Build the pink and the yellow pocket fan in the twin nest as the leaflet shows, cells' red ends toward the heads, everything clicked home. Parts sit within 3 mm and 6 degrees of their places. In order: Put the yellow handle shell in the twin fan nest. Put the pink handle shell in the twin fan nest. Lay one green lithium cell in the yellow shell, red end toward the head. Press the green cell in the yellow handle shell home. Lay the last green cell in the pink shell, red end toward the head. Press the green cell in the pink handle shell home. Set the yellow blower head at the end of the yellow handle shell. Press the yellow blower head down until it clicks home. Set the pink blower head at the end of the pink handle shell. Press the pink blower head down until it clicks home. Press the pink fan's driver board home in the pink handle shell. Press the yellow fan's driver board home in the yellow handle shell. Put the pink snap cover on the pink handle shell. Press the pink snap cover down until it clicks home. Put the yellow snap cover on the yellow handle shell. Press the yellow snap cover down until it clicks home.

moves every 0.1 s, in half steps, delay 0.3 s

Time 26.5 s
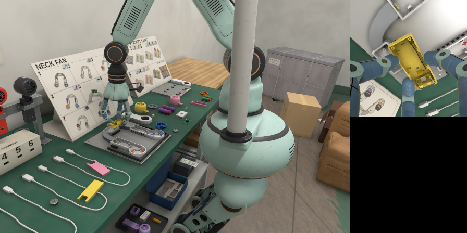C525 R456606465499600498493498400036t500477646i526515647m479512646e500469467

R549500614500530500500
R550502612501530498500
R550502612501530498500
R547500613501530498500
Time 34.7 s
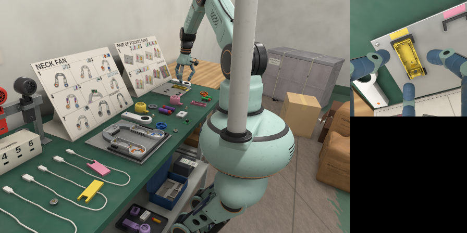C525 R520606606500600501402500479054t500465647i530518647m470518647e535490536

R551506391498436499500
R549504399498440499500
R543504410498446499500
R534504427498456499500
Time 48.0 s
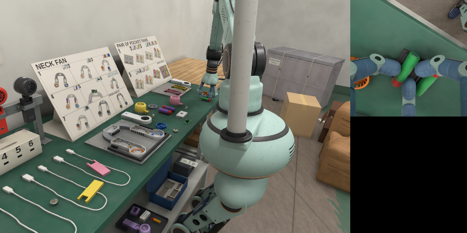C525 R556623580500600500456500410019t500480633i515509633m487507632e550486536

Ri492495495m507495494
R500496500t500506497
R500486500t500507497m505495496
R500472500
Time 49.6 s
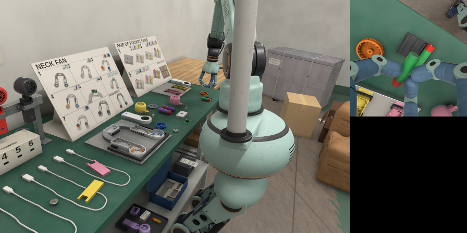C525 R553607582500600500456500410010t500482633i508508630m493508630e550477528

R400500568
R407504565502502501500
R425526552
R454548534
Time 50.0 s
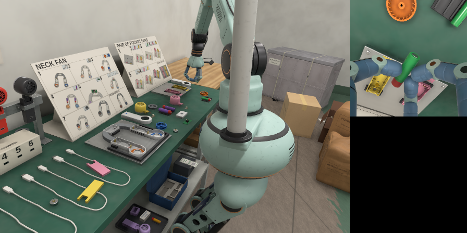C525 R535606594501600499456500410010t500482633i508508630m493508630e541483532

R478552515
R494544503
R503526499
hold
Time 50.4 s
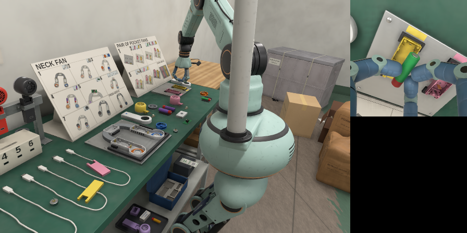C525 R518613606501600499455500411010t500482633i508508630m493508630e533496539

hold
hold
R500502500501500503500t500507496m502494498
R500506500
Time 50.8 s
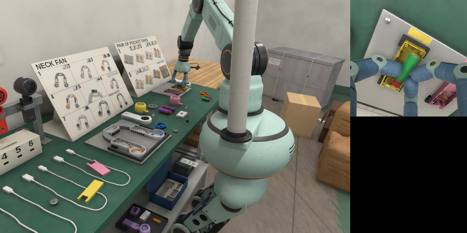C525 R518617606500600500455500411010t500482633i508508630m493508630e533500541

R500510500501498503500
R500510500
R500508500502500501500
hold
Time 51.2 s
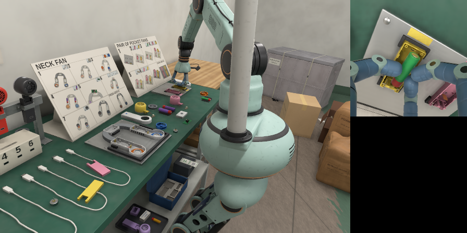C525 R518618606499600500455500411010t500482633i508508630m493508631e533500541

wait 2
R500502500
R500506500
R500506500500502500500
hold
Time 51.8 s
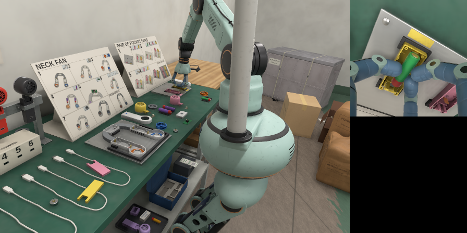C525 R518619606498600501456500410010t500482633i508508630m493508631e533500541

R500502500
hold
Rt500505497i499496499m501496498
Rt500502499i500499499m500498499
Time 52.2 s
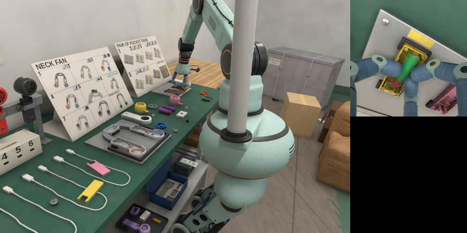C525 R518620606498600501455500411010t500482633i508508630m493508631e533501541

Rt500499500i501501500m499501500
Rt500497500i503502500m497502500
Rt500495500i504502500m496502500
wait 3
R500498500
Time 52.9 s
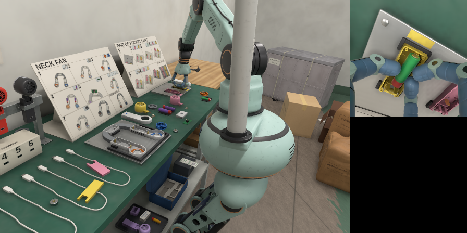C525 R518620606498600501455500411015t500480632i510509630m491509631e533501541

R500480500499500497500
R500466500497500496500t500501500i502501501m496501501
R500474500t500503500i504500502m495501501
Rm495500501
Ri503500502m497500501
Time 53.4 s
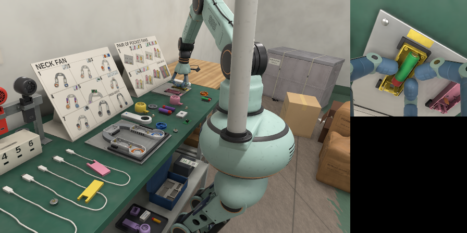C525 R518618606499600501455500411020t500477632i512510630m489510631e533500541

Ri502500501m498500501
Rt500505500i497497501m503497501
R502502501500498500500
R503504504t500505500i496497500m504497500
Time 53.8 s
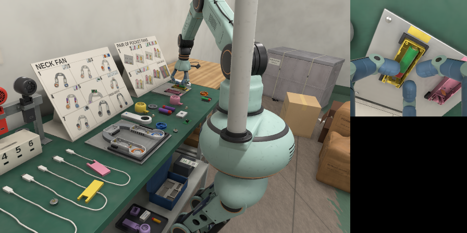C525 R518615606500600500455500411023t500480632i516510632m484510632e533498540

R503506504t500504500i496498500m504498500
R502508501t500500499i498499499m502499499
R502512501500498500500t500502498i495497497m505497497
R500518500t500501500i498499499m501499499
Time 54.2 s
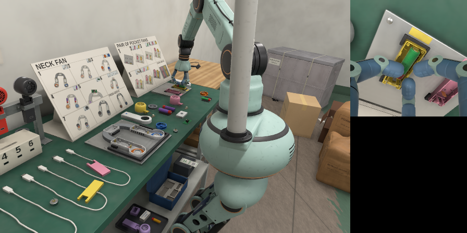C525 R519616607500600500456500410014t500485632i513507633m487507633e533499540

R500520500t500503499i496498498m504498498
R500518500t500504498i495497497m505497497
R500516500t500503498i497498498m504498498
R500506500t500502499i499500500m501499500
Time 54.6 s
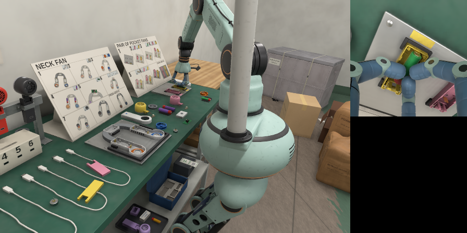C525 R519619607500600500457500410006t500487631i509505630m491505630e533501541

R498494499t500502500
R498480499
R500472500t500499502i503503503m497502503
R503476499t500498502
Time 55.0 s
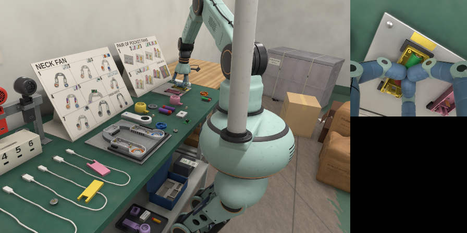C525 R519620607500600500457500410002t500489630i507503629m493504629e533502542

R500488500
hold
R500500500
hold
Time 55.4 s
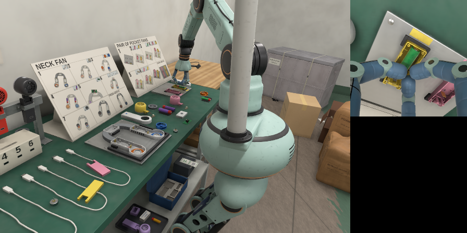C525 R519615607500600500456500410006t500488632i509506632m490505632e533499540

R500490500t500492500i508504500m493504500
R500464500500504500500t500489500i510506500m490506500
R506448494500518500500
R518462480500552500500
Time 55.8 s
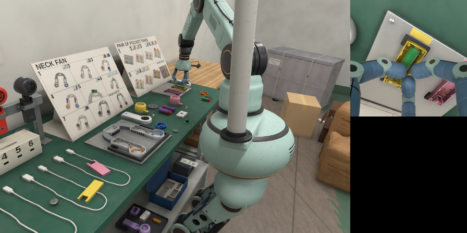C525 R519615607500600500457500410008t500488632i510506632m490506633e533499540

R530484471500582500500
R535498467499596502500
R533502466499598502500
R533502466498598499500
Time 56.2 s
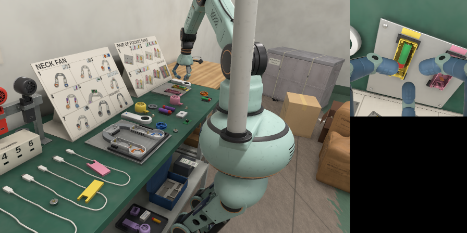C525 R521606604500600500433500425030t500477632i519512632m480511633e535492537

R534502464498600499500
R536502465500600500500
R535504467500598500500
R535502467500598500500
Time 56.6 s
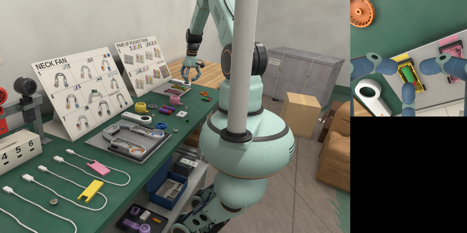C525 R529607596500600500400500491030t500477632i520512632m480512633e538486533

R533502466499598502500
R533502466499598502500
R534504464498600499500
R535502467498598499500
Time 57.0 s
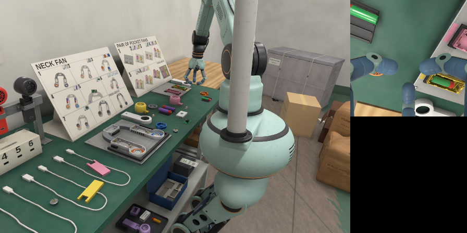C525 R537607589500600501421500561030t500477632i520512632m480512633e541481530

R534502468500594500500
R531504469500588500500
R527502472500578500500
R522502478500564500500
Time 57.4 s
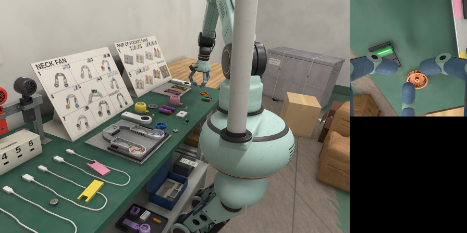C525 R544608581500600500485500599030t500477632i520512632m480512633e544477528

R516502484500546500500
R509500491500524500500
R501500498
hold
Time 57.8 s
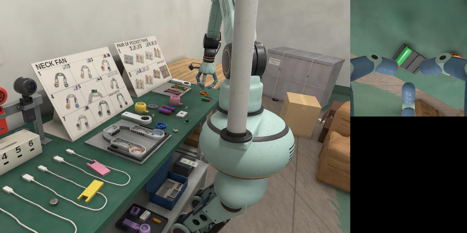C525 R549608575500600500538500592030t500477632i520512632m480512633e547475526

hold
R514524499
R524548497
R518556501
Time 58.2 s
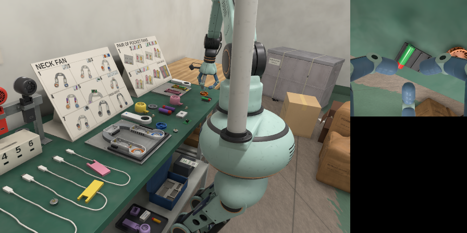C525 R550608575500600500544500590030t500477632i520512632m480512633e547474525

R506554501
R501542498
R498530499500500500500
R500514500
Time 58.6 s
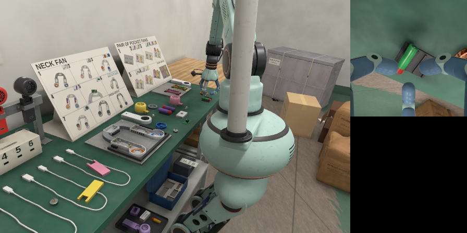C525 R553618575500600500544500590030t500477632i520512632m480512633e549479530

hold
R500500500
hold
Rt500507500i495497500m505497500
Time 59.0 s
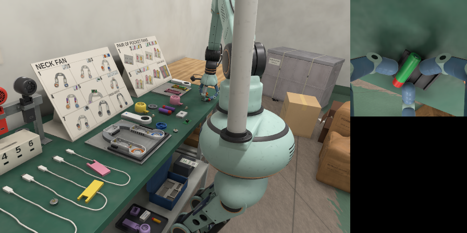C525 R553623575500600500544500590030t500477632i520512632m480512633e549484534

Rt500512500i490494500m510494500
Rt500506500i495497500m506497500
Rt500500499i498498498m503499498
Rt500502496i497497495m504497495
Rt500504496i495496494m505496494
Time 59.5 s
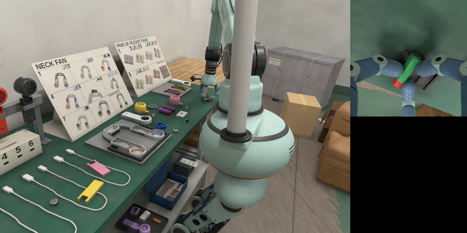C525 R553623575500600500544500590018t500484633i514509633m485509633e548484534

R500498500i495496496
R500488500t500506498i495496497m505495497
R500476500m503496498
R500462500500498500500t500506497
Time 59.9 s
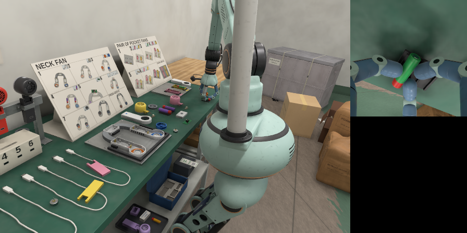C525 R553623575500600500544500590015t500483631i512509630m488509630e549484534

R500456500m503496498
R500470500
hold
hold
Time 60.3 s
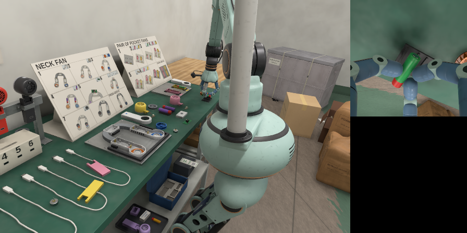C525 R553617575500600500543500590013t500483632i509509629m490509630e549481532

hold
R497470501500498500500
R495444502500490500500
R479456504500458500500
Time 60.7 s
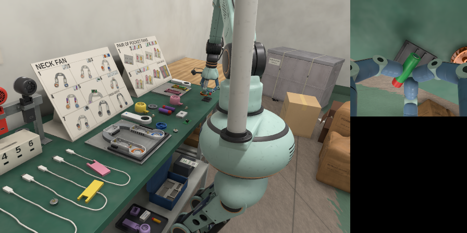C525 R553615575500600500543500590012t500483632i509509629m491509630e549478529

R461478508498422499500
R452494512498408499500
R449498513500402500500
R450500511500402500500
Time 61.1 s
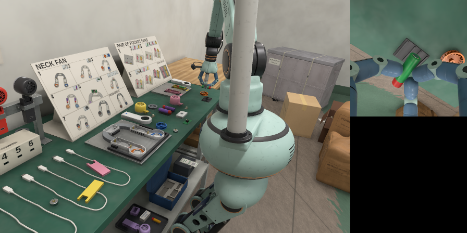C525 R550606575500600500522500598012t500483632i509509629m491509630e548473525

R452500512500402500500
R452500512499402502500
R451500514499404502500
R452500512500404500500
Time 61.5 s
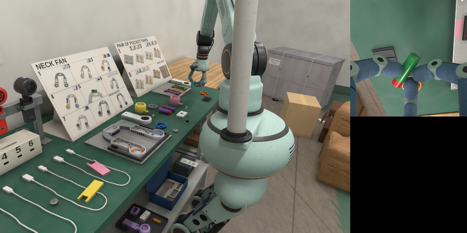C525 R539606578500600500450500587012t500483632i509509629m492509630e543475525

R450500511500402500500
R450500511502404501500
R452500512502402501500
R452500512500404500500
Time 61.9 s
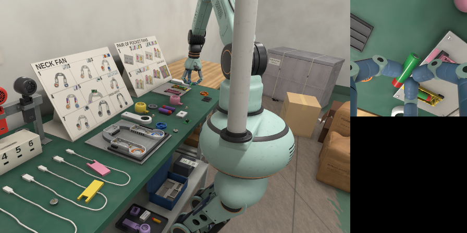C525 R530606581500600499408500538012t500483632i509509629m492509630e538477525

R452500512500404500500
R452500512500404500500
R453504511500408500500
R466526508502428501500
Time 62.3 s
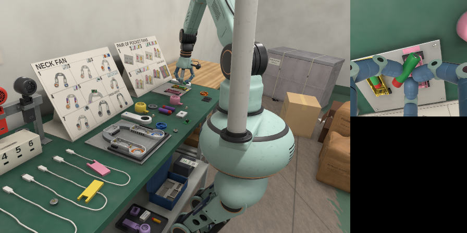C525 R518606584500600500409500458012t500483632i509509629m492509630e533479526

R477546505502452501500
R489550503500478500500
R497542501
R500524500
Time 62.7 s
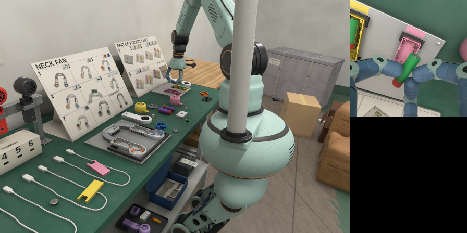C525 R509610586500600500450500413012t500483632i509509629m492509630e528484528

hold
hold
hold
R500500500500498500500
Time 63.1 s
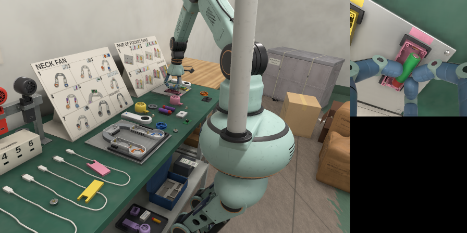C525 R508617586500600500455500411012t500483632i509509629m492509630e526489531

R500504500501498503500
R502508501503498504500
R502510501
R501510498
hold
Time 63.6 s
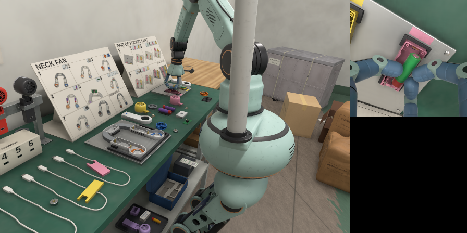C525 R508617586500600500456500410012t500483632i509509629m492509630e526489531

R500502500
hold
hold
R500504500
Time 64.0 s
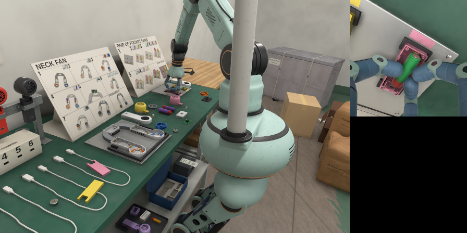C525 R508619586498600501456500410012t500483632i509509629m492509630e526490532

R500506500500502500500
R500506500
hold
hold
Rt500504498i499497499m501497499
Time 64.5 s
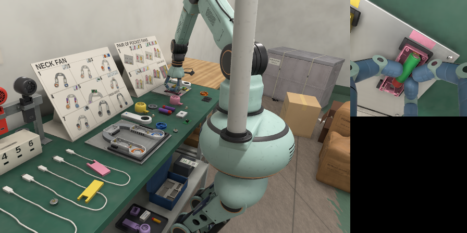C525 R509620586498600501456500410012t500483632i509509629m492509630e526491532

Rt500501499i500499499m500499499
Rt500499500i501501500m499501500
Rt500497500i503502500m497502500
Rt500497500
hold
R500496500
R500480500498500499500t500499500
